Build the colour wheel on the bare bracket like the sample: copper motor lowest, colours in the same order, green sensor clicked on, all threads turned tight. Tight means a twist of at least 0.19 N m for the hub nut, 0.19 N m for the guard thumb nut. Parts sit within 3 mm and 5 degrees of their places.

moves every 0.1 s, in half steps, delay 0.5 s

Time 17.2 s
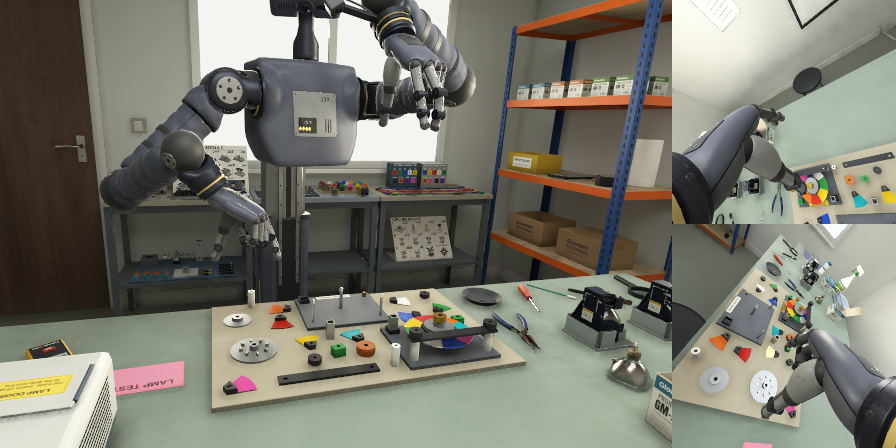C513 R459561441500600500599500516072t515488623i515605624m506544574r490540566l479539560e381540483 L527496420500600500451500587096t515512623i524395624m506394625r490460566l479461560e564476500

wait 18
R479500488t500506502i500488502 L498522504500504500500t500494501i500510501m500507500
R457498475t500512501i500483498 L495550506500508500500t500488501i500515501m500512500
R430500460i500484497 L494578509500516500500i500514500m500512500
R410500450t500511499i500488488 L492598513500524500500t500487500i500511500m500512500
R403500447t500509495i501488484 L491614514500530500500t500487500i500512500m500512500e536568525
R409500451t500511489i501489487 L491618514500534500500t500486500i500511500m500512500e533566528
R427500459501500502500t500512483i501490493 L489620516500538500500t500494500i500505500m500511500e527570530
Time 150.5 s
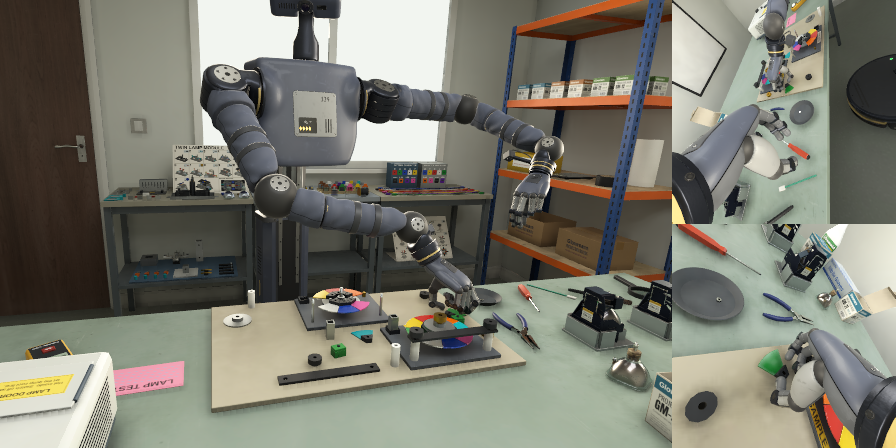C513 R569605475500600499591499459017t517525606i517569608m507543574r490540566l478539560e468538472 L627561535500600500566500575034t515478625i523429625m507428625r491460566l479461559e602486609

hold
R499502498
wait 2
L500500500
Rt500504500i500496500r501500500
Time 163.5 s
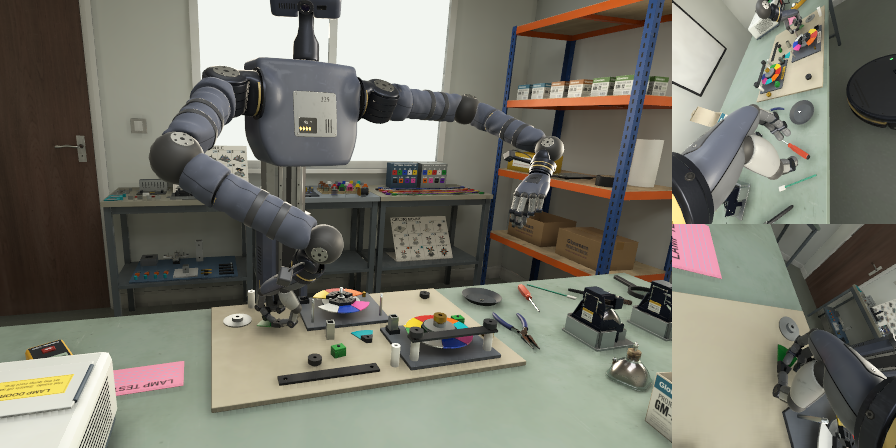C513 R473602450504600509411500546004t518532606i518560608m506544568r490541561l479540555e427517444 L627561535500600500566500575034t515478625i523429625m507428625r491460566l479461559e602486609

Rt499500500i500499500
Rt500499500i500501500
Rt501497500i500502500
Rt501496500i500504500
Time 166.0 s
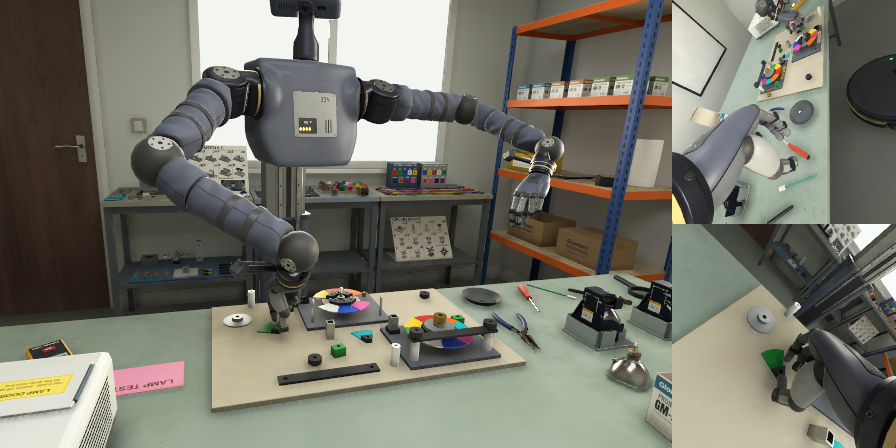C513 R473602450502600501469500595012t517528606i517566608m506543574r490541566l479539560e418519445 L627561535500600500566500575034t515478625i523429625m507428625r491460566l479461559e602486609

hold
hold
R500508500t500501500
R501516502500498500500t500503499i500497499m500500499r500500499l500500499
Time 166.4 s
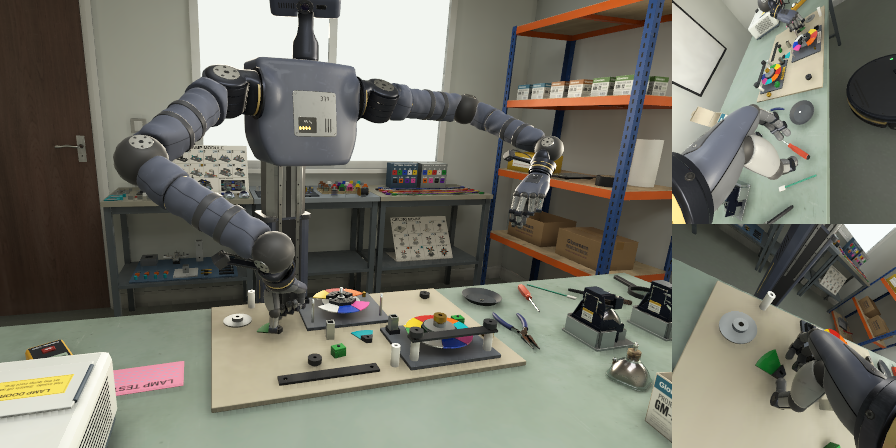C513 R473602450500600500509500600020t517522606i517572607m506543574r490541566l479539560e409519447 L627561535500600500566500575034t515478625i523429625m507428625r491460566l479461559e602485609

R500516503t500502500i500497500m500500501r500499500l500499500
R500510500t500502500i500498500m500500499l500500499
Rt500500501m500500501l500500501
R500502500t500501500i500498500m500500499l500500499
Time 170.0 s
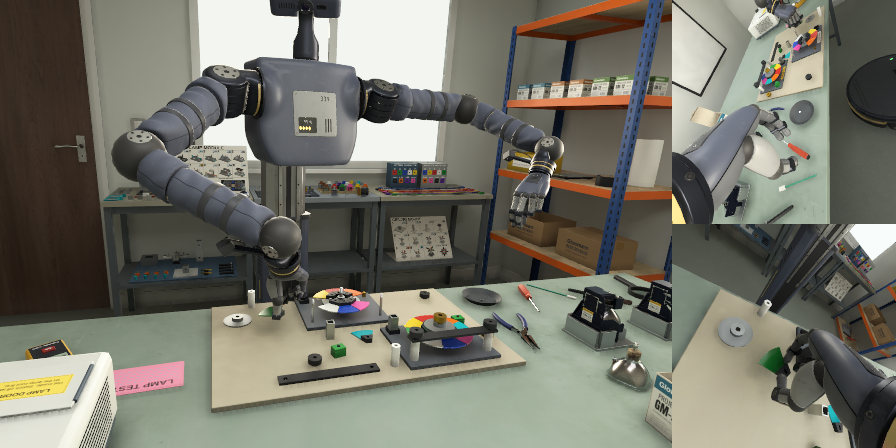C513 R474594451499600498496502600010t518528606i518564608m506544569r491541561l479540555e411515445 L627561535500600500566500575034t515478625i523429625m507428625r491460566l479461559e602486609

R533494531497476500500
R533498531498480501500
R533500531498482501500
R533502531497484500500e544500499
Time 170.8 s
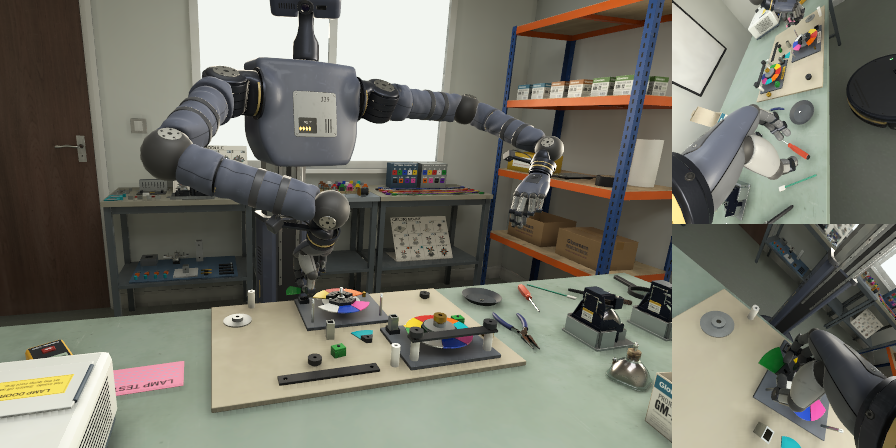C513 R487588463500600495460505591010t518528606i518564608m506544569r491541561l479540555e428516443 L627561535500600500566500575034t515478625i523429625m507428625r491460566l479461559e602486609

R519514519499484498500
R515516516497484500500
R510516510497488500500
R506516505500490500500
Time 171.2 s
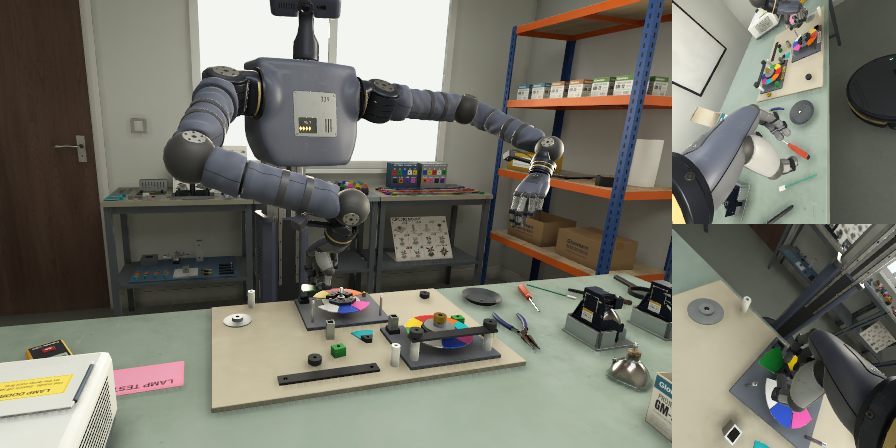C513 R494589470501600493448507585010t518528606i518564608m506544569r491541561l479540555e437517444 L627561535500600500566500575034t515478625i523429625m507428625r491460566l479461559e602486609

R501514502
R498510501500498500500
R498506501
R500502500
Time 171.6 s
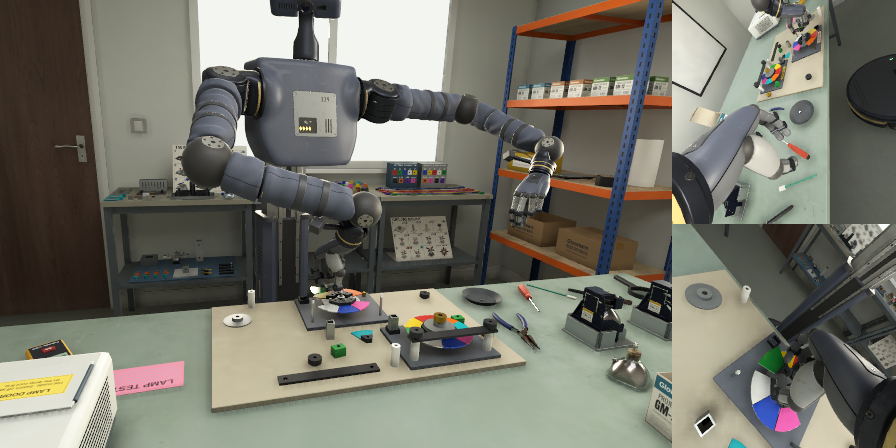C513 R498592474503600491438508578010t518528606i518564608m506544569r491541561l479540555e443519446 L627561535500600500566500575034t515478625i523429625m507428625r491460566l479461559e602486609

hold
hold
R500500500
R500504500498500501500
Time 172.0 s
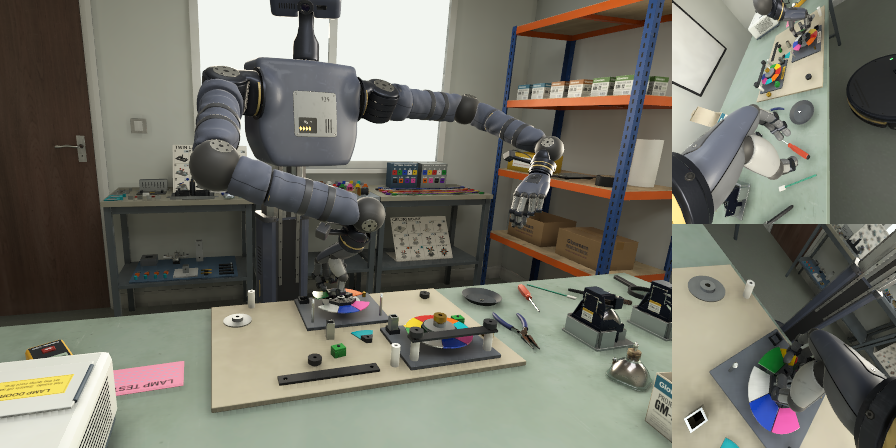C513 R498594474503600492436508576010t518528606i518564608m506544569r491541561l479540555e444520447 L627561535500600500566500575034t515478625i523429625m507428625r491460566l479461559e602486609

R500508500498500504500
R498510501498500504500
R500510500
R500508500
R500504500
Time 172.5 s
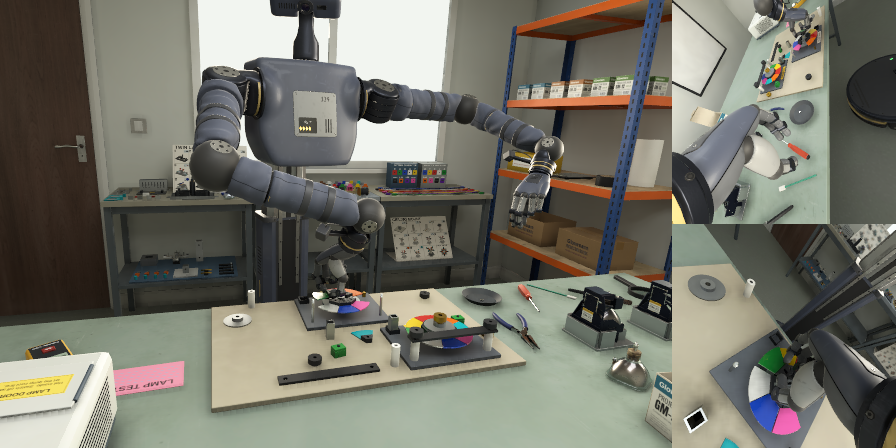C513 R498595474502600491436508576010t518528606i518564608m506544569r491541561l479540555e444520447 L627561535500600500566500575034t515478625i523429625m507428625r491460566l479461559e602486609

hold
hold
Lt500501500i500498501m499501500
Lt500508501i499492502m499508496
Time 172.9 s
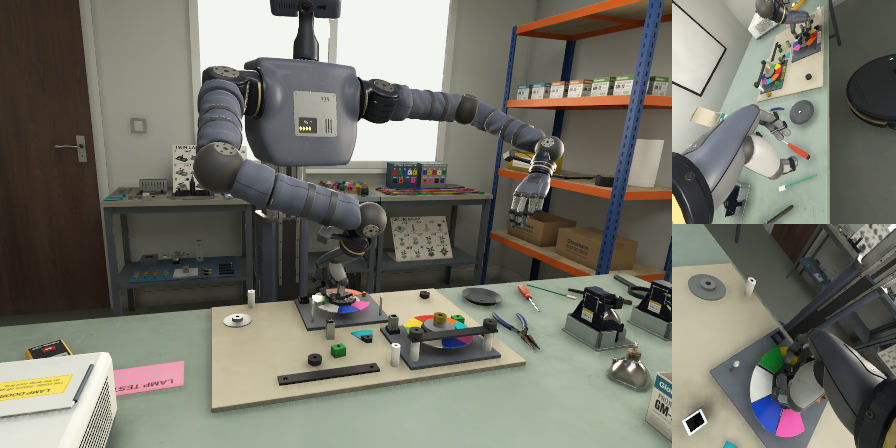C513 R498597474501600490436508576010t518528606i518563608m506544569r491541561l479540555e446521447 L627561535500600500566500575034t515478625i523429625m507428625r491460566l479461559e602486609

Lt500518501i497479502m498524477
Lt500528500i496471499m499525461
Lt500524499i495475497m501517460
Li494486496m501506475
Lt500509498i496494498m501502486
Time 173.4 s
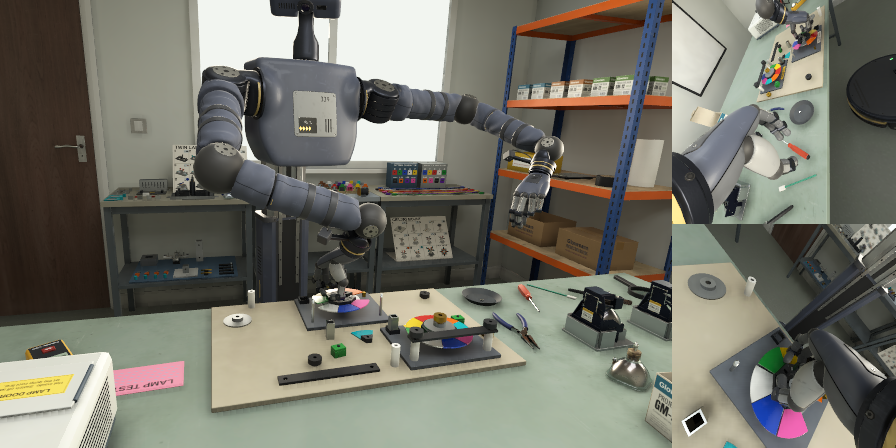C513 R498597474501600490436508576010t518528606i518563608m506544569r491541561l479540555e446521448 L627561535500600500566500575036t515479625i523426626m506430625r491460566l479461559e602486609

hold
Li499497499
hold
R500502500500502500500
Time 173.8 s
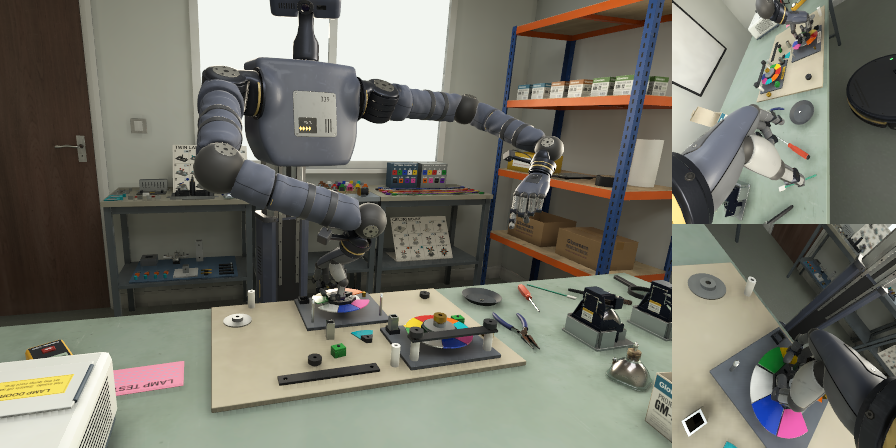C513 R498597474501600490436508576010t518528606i518563608m506544569r491541561l479540555e446521448 L627561535500600500566500575066t515507625i518396625m506455581r491460566l479461559e602486609

R500502500500504500500
R500502500500504500500i500499500
Rt500501500i500500501
Rt500498500i500502500
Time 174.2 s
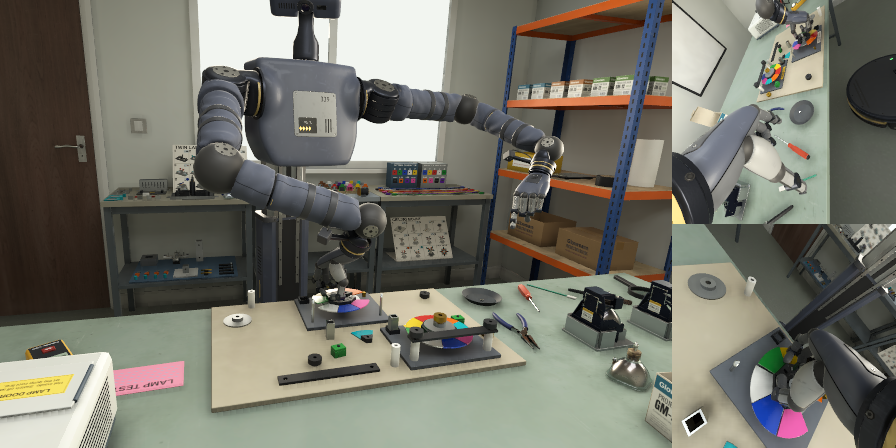C513 R498597474501600490436508576010t518528606i518563608m506544569r491541561l479540555e446521448 L627561535500600500566500575071t515512623i515395624m506457575r491460566l479461559e602486609

Rt500496500i500503500
hold
hold
R500488500500502500500t499496501i499507501m500500502r500500501l500500501 L490502493t500487502i500508502
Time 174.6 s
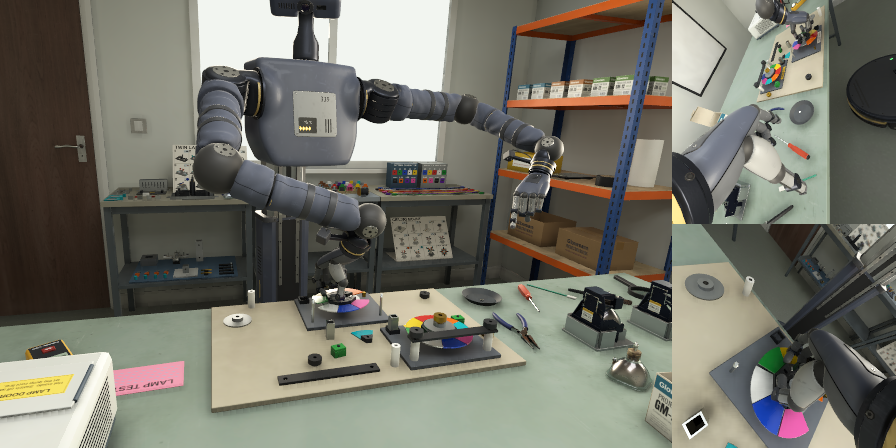C513 R498597474500600490437508577010t518528606i518564607m506544569r491541561l479540555e445521448 L627561535500600500566500575071t515512623i515395624m507457575r491460566l479461559e602486609

R500466500500506500500t499496501i498507501m500500503r500500502l500500502 L475508479500502500500t500484500i500511501
R500436500500518500500t499498500i498505500m500500504l500499503 L453514460500508500500t500485499i500512501
R499412498503530500500i499501500r500500502e471462477 L433520443500512500500t500490493i500512494
R494396495503546500500t500501500i500499500m500500502r499500502l500500502e454456475 L419522431500514500500t500489487i500512488
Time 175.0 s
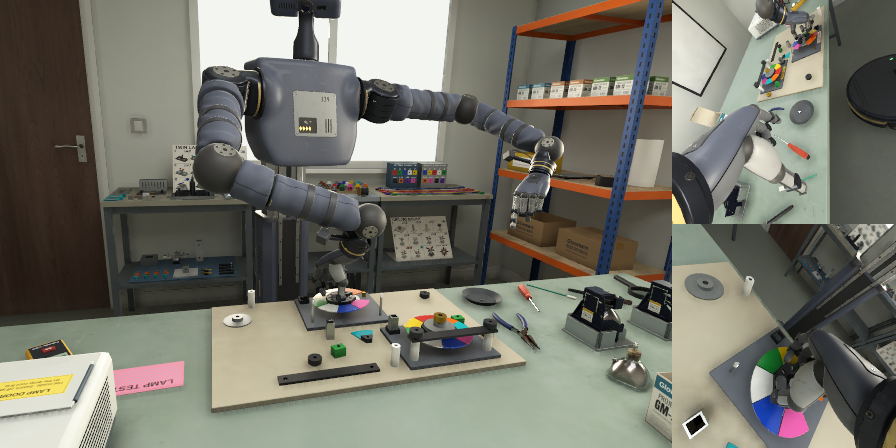C513 R498597474500600490437508578014t518525606i518565607m506544569r491541561l479540555e445521448 L627561535500600500566500575071t515512623i515395624m507457575r491460566l479461559e602486609

R487388490504560499500t500501500e432456476 L412526428500516500500t501489485i501513483
R471400477504572499500r500500502l501500501e403458480 L408526426500520500500t501488488i501510487
R450424463503580498500 L407526425500522500500t501489494i501510494e517528435
R426454448503584498500r500499501 L408526423500524500500t499498497i500502498m500500499
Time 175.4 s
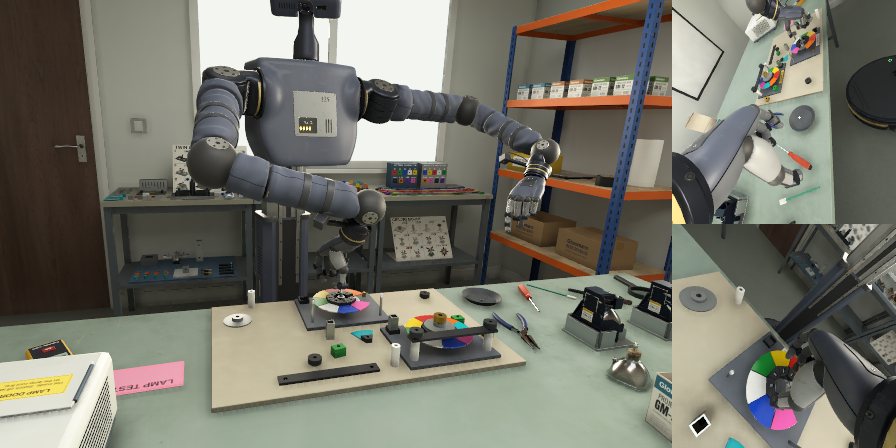C513 R499587474500600490445508583021t517522607i517572608m506543572r491541563l478539558e443519446 L620563529500600500569500573049t515496623i515407625m507457575r491460566l479461559e603487608

R410478435503582498500 L410524422499524498500t500498499i501502499m500500497r499500498l500500499
R403494430505580496500 L408526426500526500500t500499500i500504500m499500500r499500500l500501500
R403500430502578496500 L408526426498526501500m500500501
R402500428500576497500 L411528427498526501500t500498500r500500501l500500501
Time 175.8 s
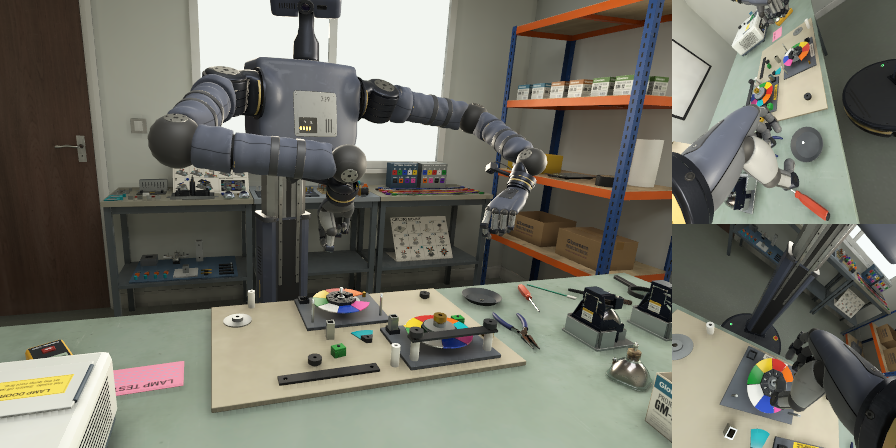C513 R492564470496600494497506600019t517523607i517571608m506543574r490541565l479539559e421507440 L599570511500600501579500561025t517480607i516425608m507457575r491460566l479461559e606494595

R402500428500572497500 L411528427500526500500i500501500e485534396
R402500428500568497500 L411526424500526500500t500498499i500502499m500500498r500499498l500499499e477530392
R400502429500564497500 L411526424499526498500t500501500i500501500m500500499r500500499l501500500e467532392
R404500431499558498500 L410528425499526498500t500499499i500502499m500500498r500500498l500500499e459532394
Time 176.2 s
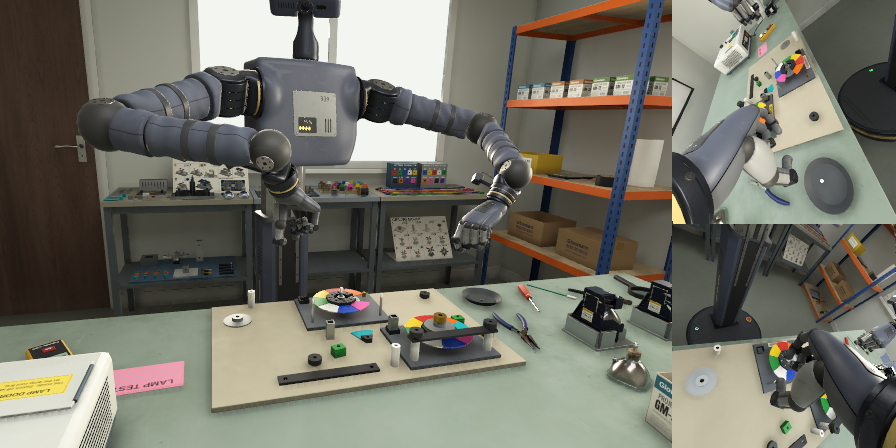C513 R475561457497600498549503587019t517523606i517571608m506543574r490540566l479539559e395503446 L581575497500600501588500547021t516478607i517428608m506457573r490460566l479461559e608500581

R411500437499548498500 L410526425498526501500t501499500i500499500m500500501r500500501l500500501e449530394
R428500446499534498500 L410526425498524501500e438528396
R447502462499522498500 L411526427500524500500e426526400
R469500478500512500500 L411528427500522500500e416524403
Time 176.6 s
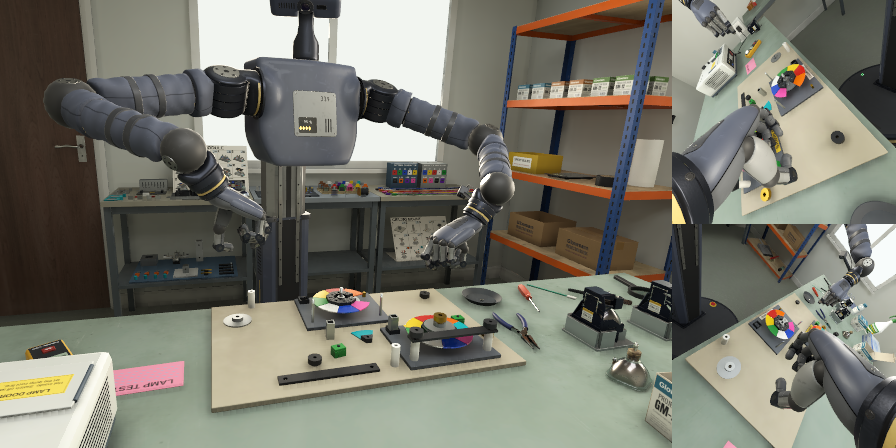C513 R451561440499600501590501544019t517523606i517571608m506543574r490540566l479539559e367492465 L559582478500600501597500526017t516476606i517431607m506457573r490460565l479461559e602510553

R487500490 L410528425497518500500e408520409
L416534430497516500500
L426542438500516500500
L448548457500512500500
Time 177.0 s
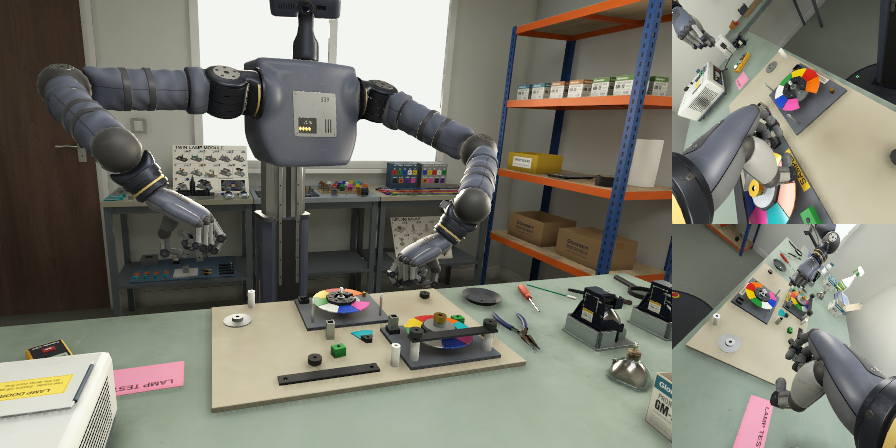C513 R435561428501600500598499518019t517523606i517571608m506543574r490540566l479539559e360486474 L539588462500600501600500507016t517475606i517431607m506457574r490460566l478461560e589517530

L476546481497506500500
L496536498497502500500
R502498503 L503516500
hold
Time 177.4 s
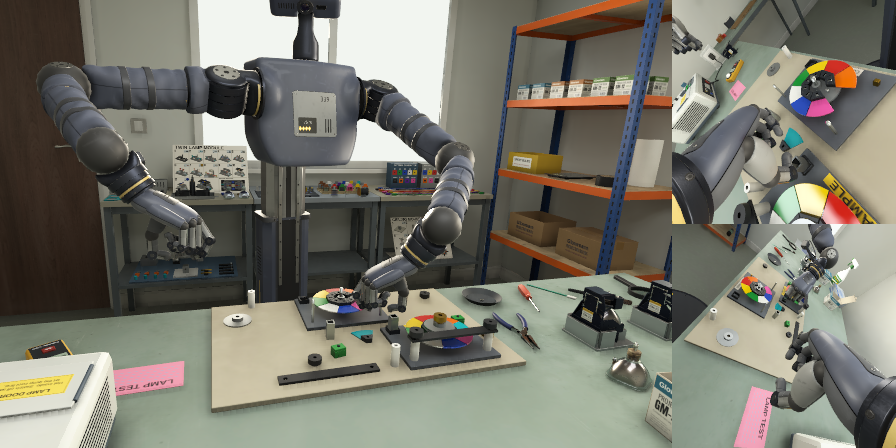C513 R433561427500600500599500516019t517523606i517571608m506543574r490540566l479539559e360486474 L523594448500600500600500495016t517475606i517431607m506457574r490460566l478461560e573520516

hold
hold
L500508500
L503516500
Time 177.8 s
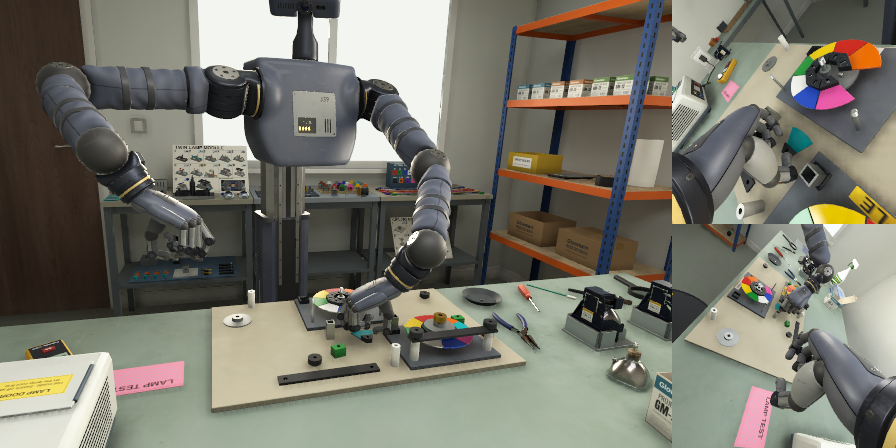C513 R433561427500600500599500516019t517523606i517571608m506543574r490540566l479539559e360486474 L518603444500600500600500490016t517475606i517431607m506457574r490460566l478461560e557524509

L500516500
L500510500
hold
hold
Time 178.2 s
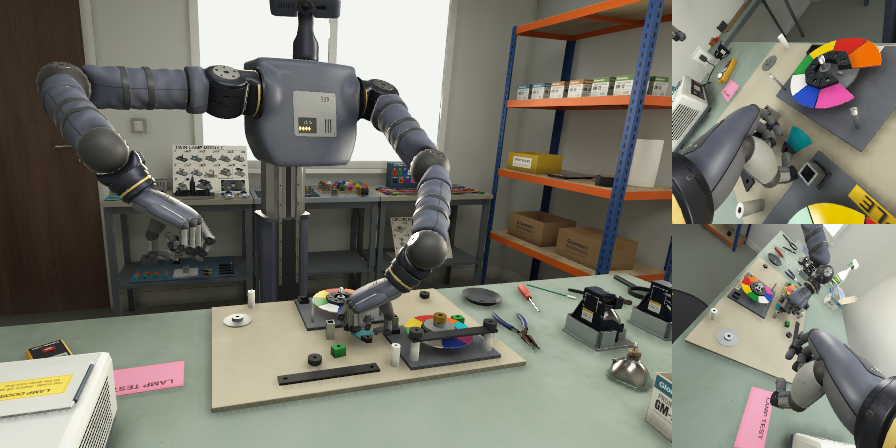C513 R433561427500600500599500516019t517523606i517571608m506543574r490540566l479539559e360486474 L518603444500600500600500491016t517475606i517431607m506457574r490460566l478461560e556525508

hold
L502502499500500497500
L500502500498500494500t500501501
L500502500499500496500t499501501
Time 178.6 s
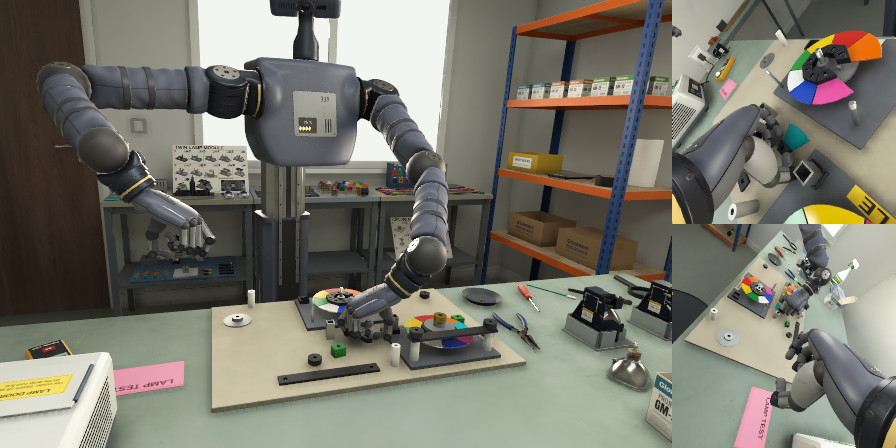C513 R433561427500600500599500516019t517523606i517571608m506543574r490540566l479539559e360486474 L518605444500600500600500491017t517475606i517431607m506457574r490460566l478461560e554525508

hold
hold
hold
hold
Lt500496500i500504500
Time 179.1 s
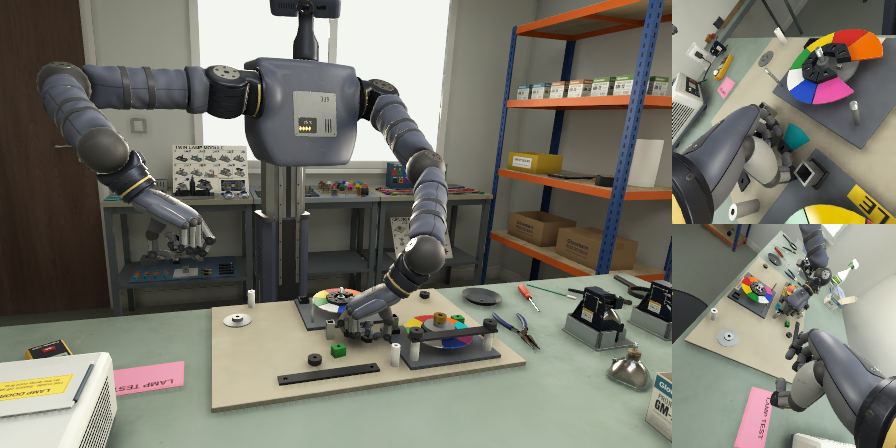C513 R433561427500600500599500516019t517523606i517571608m506543574r490540566l479539559e360486474 L518606444503600499600497491017t517476606i517431607m506457574r490460566l478461560e554525508

Lt501495500
Li501505501
Li501505500
Lt500502500i500501500
Lt500501499i500501499m500500498r500500498l501500498
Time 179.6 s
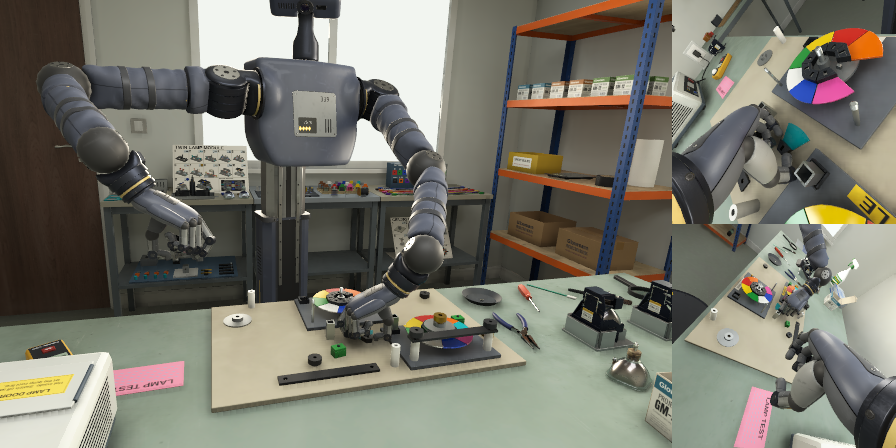C513 R433561427500600500599500516019t517523606i517571608m506543574r490540566l479539559e360486474 L518606444503600500600497491017t517476607i517431607m506457574r490460566l478461560e554525508

Lm500500497r500500497
Lt500498499i500503499m500500497l500500497
L500498500m500500497r500500497
Ll500500498
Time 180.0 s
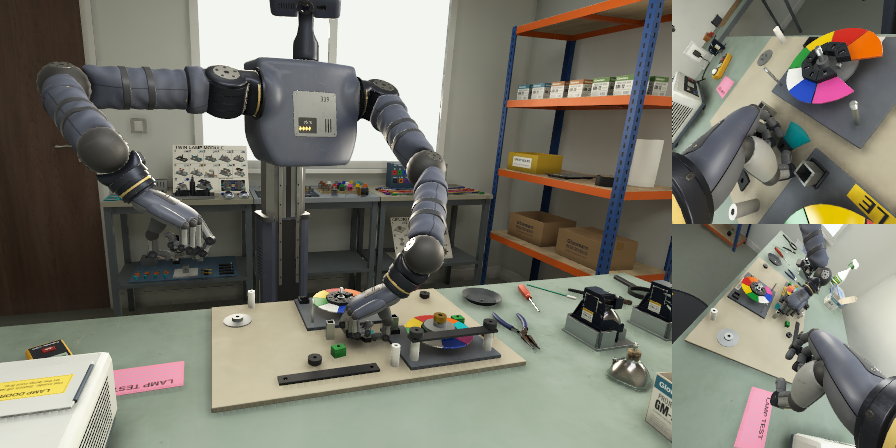C513 R433561427500600500599500516019t517523606i517571608m506543574r490540566l479539559e360486474 L518606444503600500600497491011t517472607i518436608m506457574r490460566l478461560e554525508

Lt500498500m500500498r500499498
Li500502500
hold
hold
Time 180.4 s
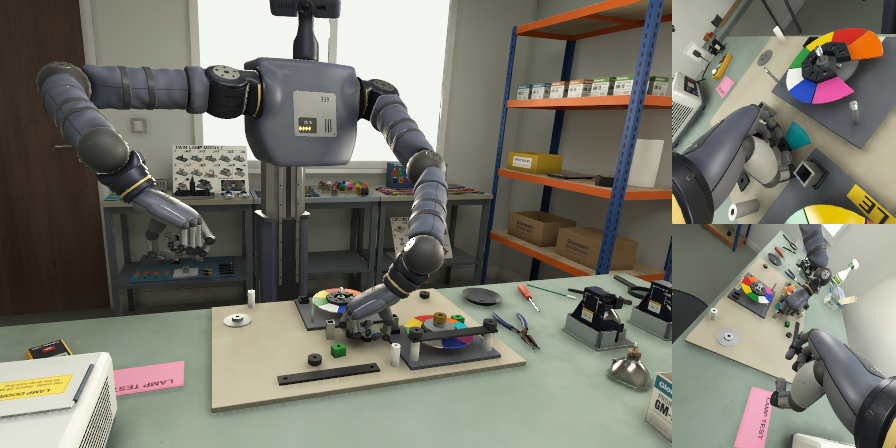C513 R433561427500600500599500516019t517523606i517571608m506543574r490540566l479539559e360486474 L518606444503600500600497491010t517472606i518437607m506457571r490460563l478460557e554525508

Li500500499
Lt500501500i500499500
Lt500503500i500497499
Lt500505501i500496500
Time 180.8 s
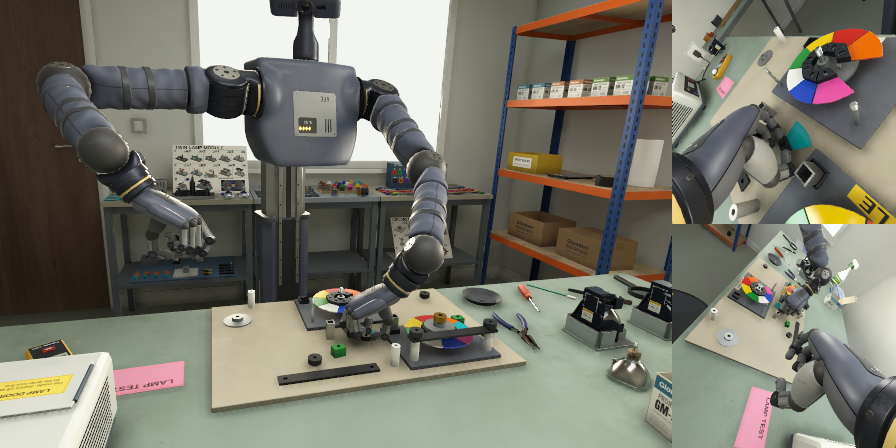C513 R433561427500600500599500516019t517523606i517571608m506543574r490540566l479539559e360486474 L518606444503600500600497491008t517470606i518438607m507457569r490459561l479460556e554525508

Lt499505500i499495500m500500501r500500501
Lm500500503r500500502l500500502
Lt500501499i499497500m500500504
Lr500500502
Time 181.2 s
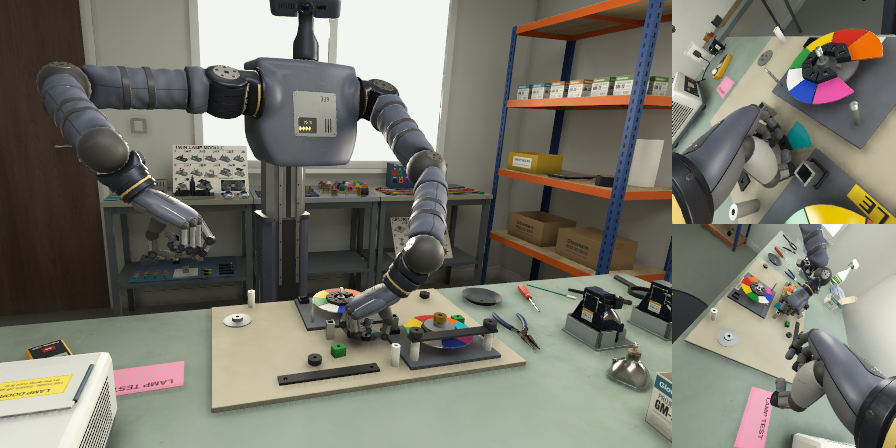C513 R433561427500600500599500516019t517523606i517571608m506543574r490540566l479539559e360486474 L518606444503600500600497491010t517471606i518437607m507457569r490459561l479460556e554525508

L501498502i500499500l500500501
L501494502500502500500r500501501
L501496502500510500500r500501501l501500501
L498498504500520503500m500500501r500501501
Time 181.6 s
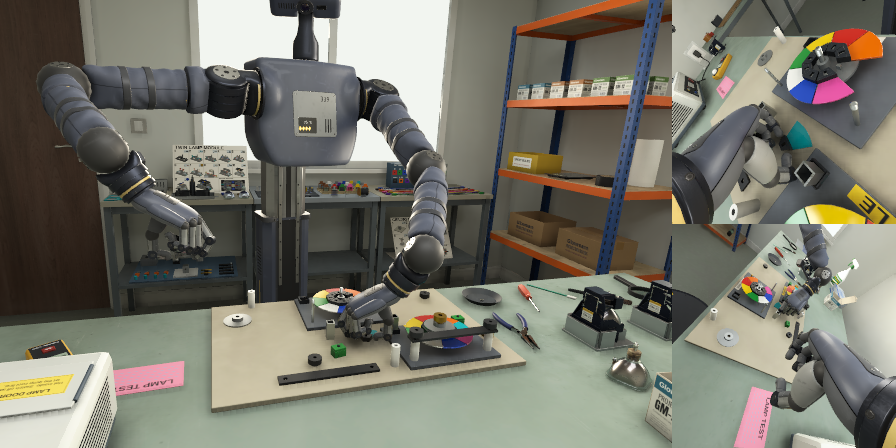C513 R433561427500600500599500516019t517523606i517571608m506543574r490540566l479539559e360486474 L518606444503600500600497491017t516476606i517432607m506457571r490459563l478460557e554525508

L497498502500526503500r500500501
L497500502501526502500r500500501l500500501
L497500502501526502500r500500501
L498500504501522502500
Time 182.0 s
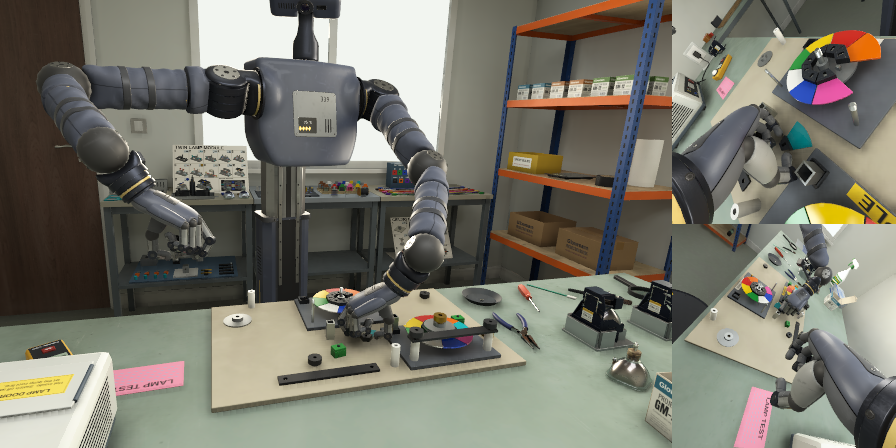C513 R433561427500600500599500516019t517523606i517571608m506543574r490540566l479539559e360486474 L519605444503600500599497489017t517476606i517431607m506457573r490459564l478461558e555525508

L500498503501514502500
hold
hold
hold
